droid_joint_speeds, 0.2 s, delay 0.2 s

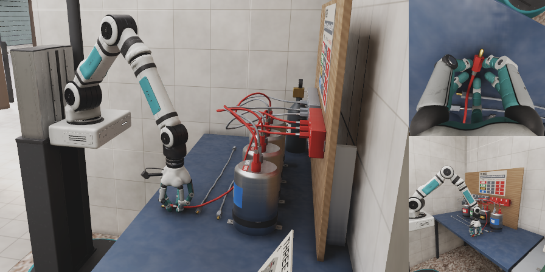R joints 28 38 108 4 35 -86, 504 -226 16, -1 5 -100, 57 82 3, 33, tips 0 -26 147, 25 -7 147, 15 20 147, -14 19 147, -24 -8 146. Torso joints 605. Base. Camera 868 -1380 635, -21 93 -29, 97 23 0

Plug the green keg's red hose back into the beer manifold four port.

[0.00, 0.00, 0.00, 0.00, 0.00, 0.00, 0.85, 0.000, 0.000, 0.000, -0.012, 0.005, -0.001, -0.008, -0.011, 0.000, 0.006, -0.010, 0.002, 0.013, 0.000, -0.001, 0.000, 0.000, 0.000, 0.00]
